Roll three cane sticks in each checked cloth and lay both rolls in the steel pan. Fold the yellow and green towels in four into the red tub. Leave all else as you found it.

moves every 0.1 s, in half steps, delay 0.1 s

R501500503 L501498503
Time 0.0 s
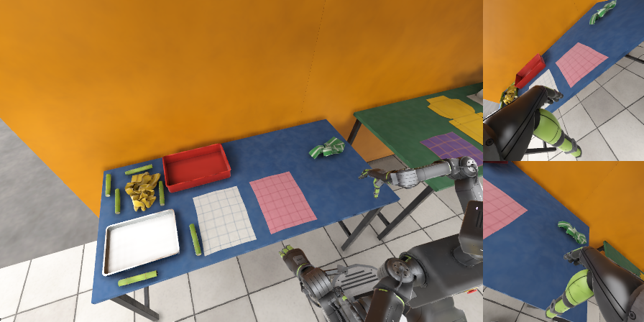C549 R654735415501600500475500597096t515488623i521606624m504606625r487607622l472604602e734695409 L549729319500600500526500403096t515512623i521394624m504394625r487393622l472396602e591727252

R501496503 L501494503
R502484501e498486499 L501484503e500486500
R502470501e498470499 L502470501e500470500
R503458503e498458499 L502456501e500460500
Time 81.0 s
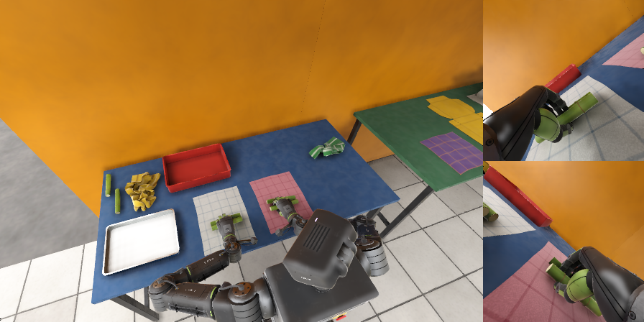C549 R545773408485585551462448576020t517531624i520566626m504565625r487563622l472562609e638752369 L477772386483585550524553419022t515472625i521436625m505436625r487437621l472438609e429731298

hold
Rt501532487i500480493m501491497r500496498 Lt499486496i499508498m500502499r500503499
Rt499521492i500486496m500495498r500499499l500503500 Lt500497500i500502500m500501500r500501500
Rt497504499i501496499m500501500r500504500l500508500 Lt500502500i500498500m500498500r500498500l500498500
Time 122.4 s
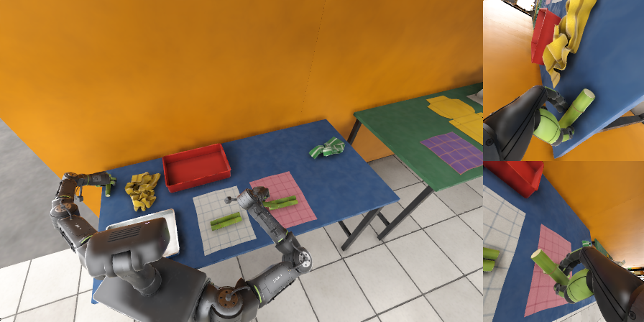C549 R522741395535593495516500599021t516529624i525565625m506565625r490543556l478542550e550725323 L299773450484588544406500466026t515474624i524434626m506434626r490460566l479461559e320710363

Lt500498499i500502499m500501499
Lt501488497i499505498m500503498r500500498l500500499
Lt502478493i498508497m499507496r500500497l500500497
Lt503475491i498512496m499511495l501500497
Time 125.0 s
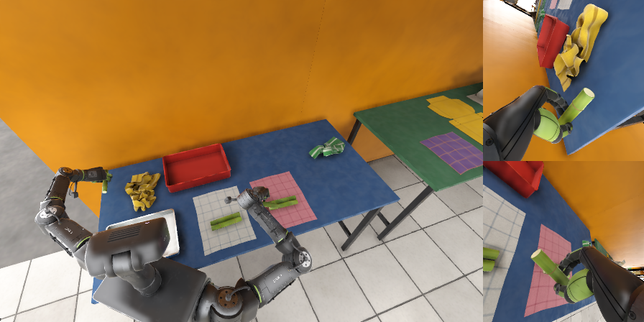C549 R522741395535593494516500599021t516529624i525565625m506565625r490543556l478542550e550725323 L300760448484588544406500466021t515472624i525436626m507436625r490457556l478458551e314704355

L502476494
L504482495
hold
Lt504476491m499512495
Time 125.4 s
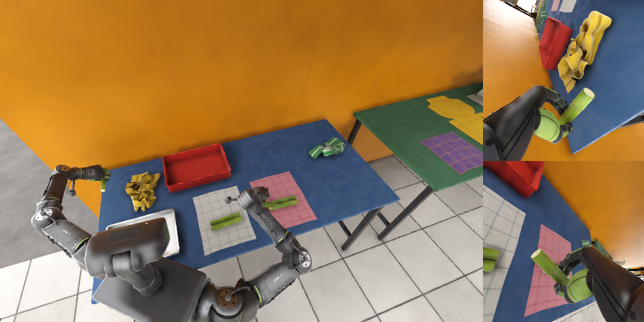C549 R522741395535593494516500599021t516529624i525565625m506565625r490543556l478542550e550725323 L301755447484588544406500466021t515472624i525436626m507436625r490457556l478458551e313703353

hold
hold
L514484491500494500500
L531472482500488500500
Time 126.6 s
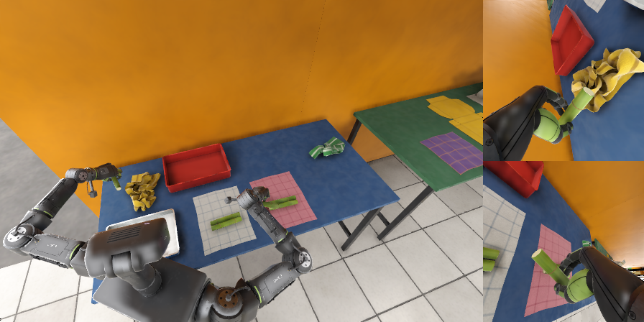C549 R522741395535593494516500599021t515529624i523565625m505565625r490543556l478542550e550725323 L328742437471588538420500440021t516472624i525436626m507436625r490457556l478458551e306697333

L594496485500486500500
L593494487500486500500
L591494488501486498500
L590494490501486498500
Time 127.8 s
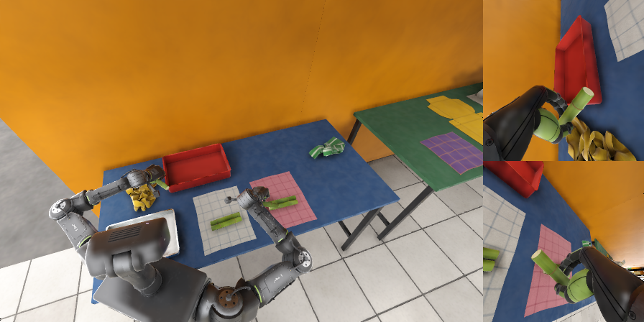C549 R522741395535593494516500599021t514529624i523565625m506565625r490543556l478542550e550725323 L389741433461588527443500418021t515472624i524436626m506436625r490457556l478458551e327708372

L591496508502488501500
L589496509502488501500
L578496509500490500500
L565498508500492500500
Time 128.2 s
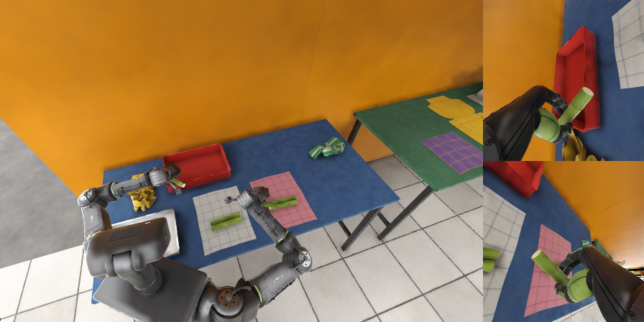C549 R522741395535593494516500599021t514529624i523565625m506565625r490543556l478542550e550725323 L407741435459588524450500414021t515472624i523436626m506436625r490457556l478458551e342711383

L548498508e548496525
L533496504503498499500
L516496502
L504496500500498500500
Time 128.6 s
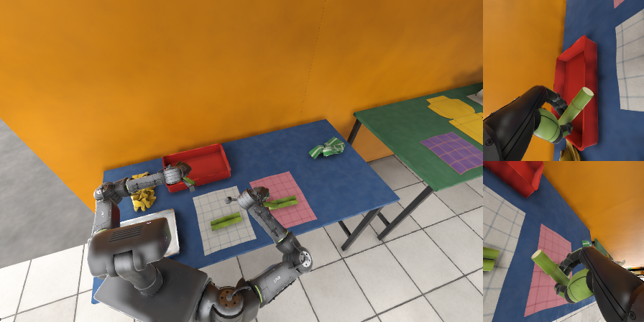C549 R522741395535593494516500599021t514529624i523565625m506565625r490543556l478542550e550725323 L418741437458588522454500411021t515472624i523436626m506436625r490457556l478458551e354711389

hold
L499498497
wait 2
L499498497
hold
L499498497
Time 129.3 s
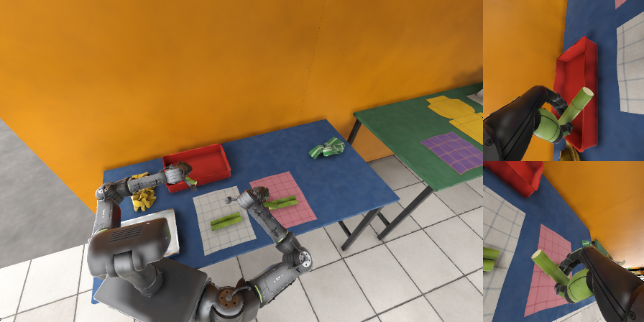C549 R522741395535593495516500599021t514529624i523565625m506565625r490543556l478542550e550725323 L418741437458588522454500411021t515472624i523436626m506436625r490457556l478458551e354711389

hold
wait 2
B500496503
B500489508
B499481514
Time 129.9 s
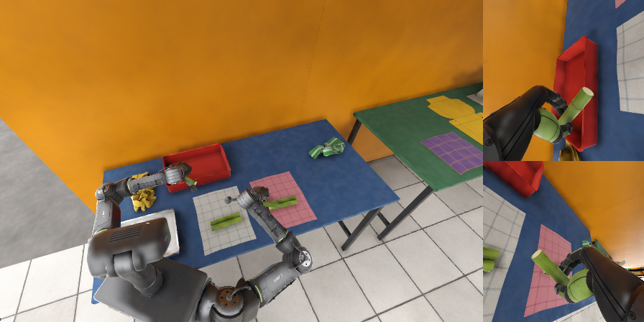C549 R522741395536593495516500599021t514529624i523565625m506565625r490543556l478542550e550725323 L418741437458588521455500411021t515472624i523436626m506436625r490457556l478458551e354711389

L506496496t501476492 B499473519
B499465524
B499459530
B499453535
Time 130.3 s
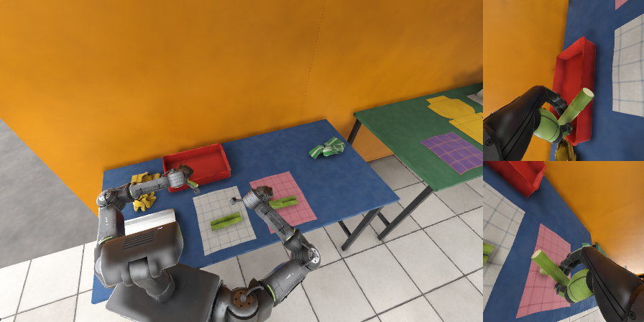C549 R528741396536593497509500600021t514529624i523565625m506565625r490543556l478542550e559725325 L421741431457588519461500408021t514472624i523436625m506436625r490457556l478458551e360711381

B499448538
B499443541
B499439544
B500436546
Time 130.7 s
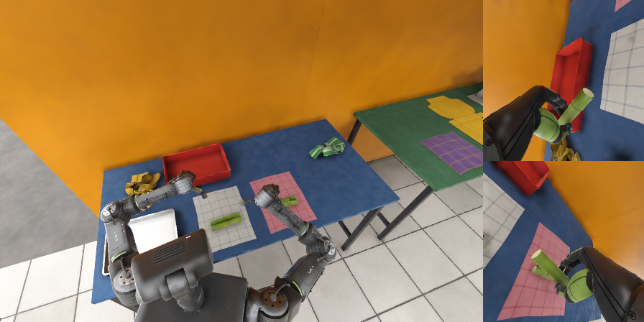C549 R536741399536593501497500600021t514529624i523565625m506565625r490543556l478542550e575725332 L426741421455588513472500404021t514472624i523436625m506436625r490457556l478458551e371711364

B500434548
B500433549
B499432550
B499432549
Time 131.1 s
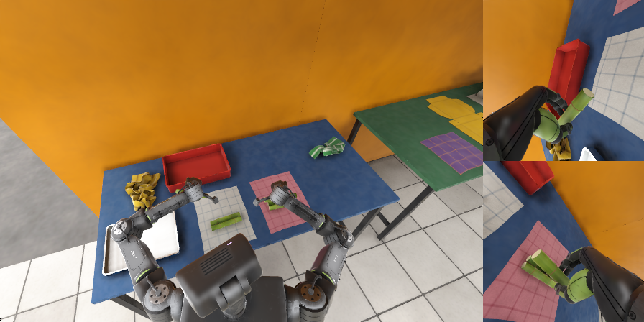C549 R547741404535593506483500599021t514529624i523565625m506565625r490543556l478542550e594725344 L435741410453588507486500401021t514472624i523436625m506436625r490457556l478458551e387711346

B500434548
B500437546
B500440544
B499444541
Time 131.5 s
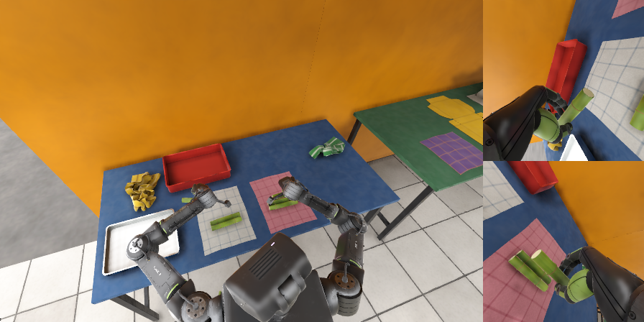C549 R557741411533593512467500594021t514529624i523565625m506565625r490543556l478542550e615725361 L446741399453588499502500400021t514472624i523436625m506436625r490457556l478458551e412711326

B499449537
B499455533
B499461528
B499468523
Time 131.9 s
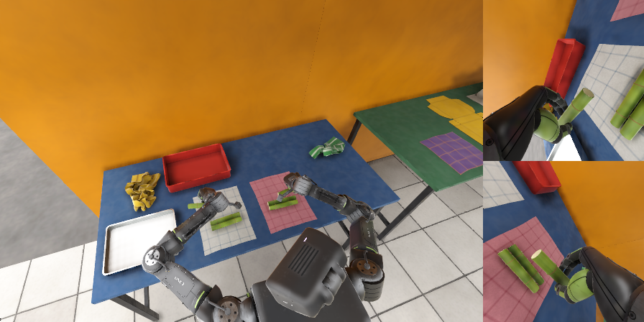C549 R563741416532594515458500591021t514529624i523565625m506565625r490543556l478542550e624725371 L453741394453588495512500401021t514472624i523436625m506436625r490457556l478458551e424711319

Lt503476492 B499475518
B499483513
B499490507
hold
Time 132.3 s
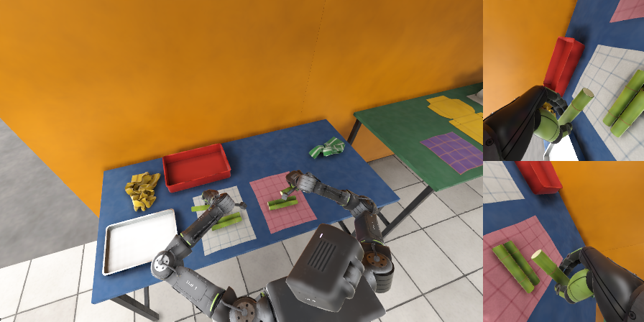C549 R565741419531594517454500589021t514529624i523565625m506565625r490543556l478542550e630725378 L457741391453588492517500401021t514472624i523436625m506436625r490457556l478458551e433711314

hold
hold
hold
hold
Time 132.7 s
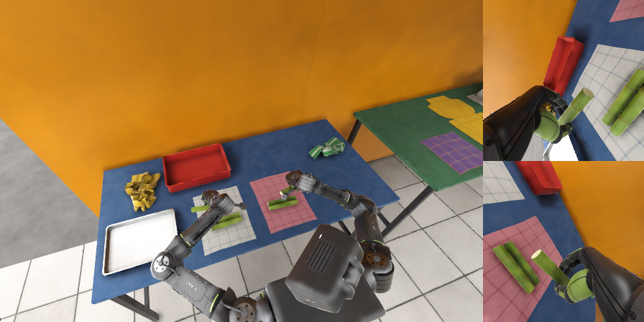C549 R565741419532593517454500589021t514529624i523565625m506565625r490543556l478542550e630725378 L456741391454588492517500401021t514472624i523436625m506436625r490457556l478458551e434711314

hold
L527524498500494500500
L550554498500486500500
L561566498500484500500
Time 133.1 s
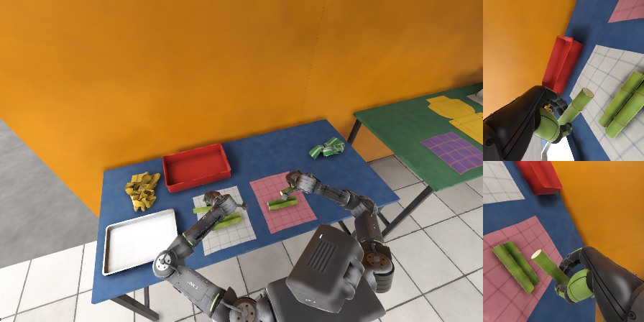C549 R565741419532593517454500589021t514529624i523565625m506565625r490543556l478542550e630725378 L460745391454588491520500402021t514472624i523436625m506436625r490457556l478458551e435712315

L560564500500484500500
L561562498500482500500
L557558497500484500500
L536534497
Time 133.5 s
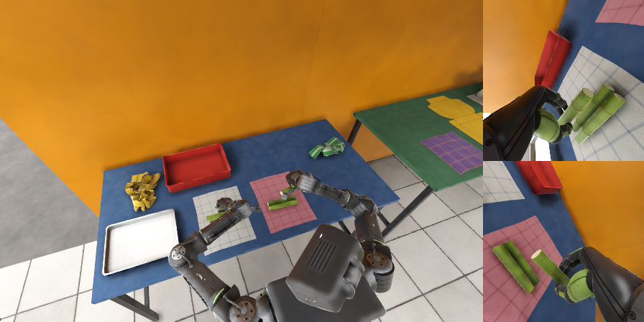C549 R565741419531593517454500589021t514529624i523565625m506565625r490543556l478542550e630725378 L475761391456588484534500406021t514472624i523436625m506436625r490457556l478458551e446723326

L511510498500498500500
hold
hold
Lt504476492
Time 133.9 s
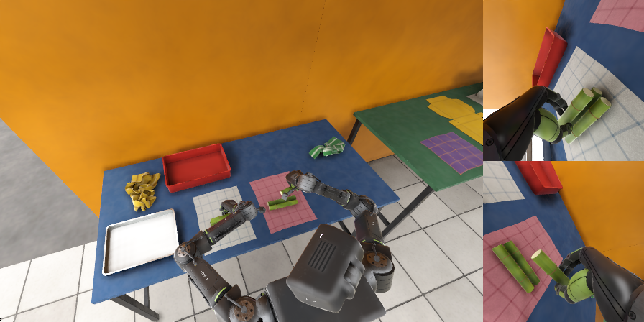C549 R565741419531593517454500589021t514529624i523565625m506565625r490543556l478542550e630725378 L476763391456588483535500406021t514472624i523436625m506436625r490457556l478458551e447724327

hold
hold
L498496499
hold
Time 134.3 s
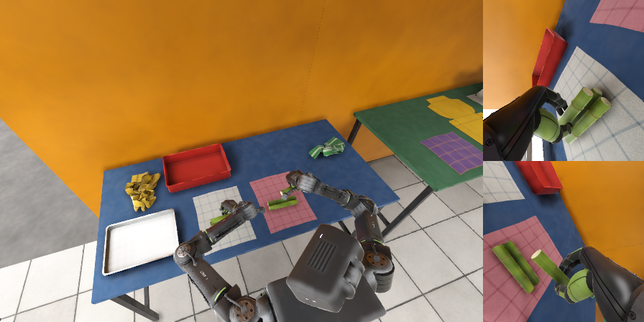C549 R565741419531593517454500589021t514529624i523565625m506565625r490543556l478542550e630725378 L476763391456588483534500406021t515472624i523436625m506436625r490457556l478458551e447724327

hold
hold
L500504496502498501500
L500510494502496501500e498500499
L498514493501496498500
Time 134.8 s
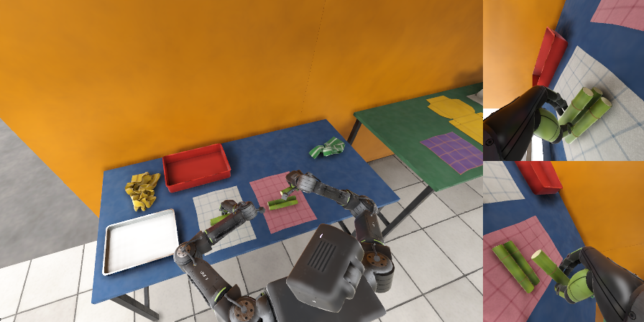C549 R565741419531593517454500589021t514529624i523565625m506565625r490543556l478542550e630725378 L476764390456588483535500406021t515472624i523436625m506436625r490457556l478458551e447724327

L498510495
L500506496500498500500
hold
L501498498
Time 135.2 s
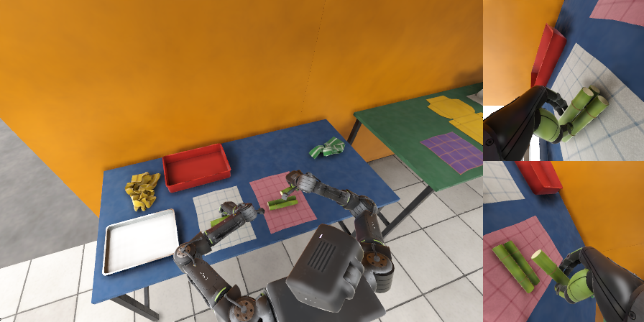C549 R565741419531593517454500589021t514529624i523565625m506565625r490543556l478542550e630725378 L475766390457588483537500407021t515472624i523436625m506436625r490457556l478458551e447725326

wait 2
L501500498
hold
L501502498
hold
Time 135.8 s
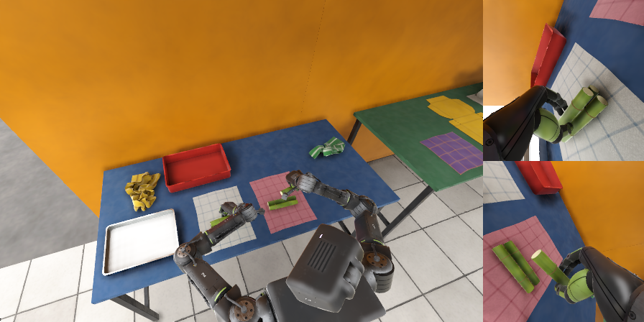C549 R565741419531593517454500589021t514529624i523565625m506565625r490543556l478542550e630725378 L476766390456588483537500407021t515472624i523436625m506436625r490457556l478458551e447725326

L499502497
L501502498
L501502498
L501502498
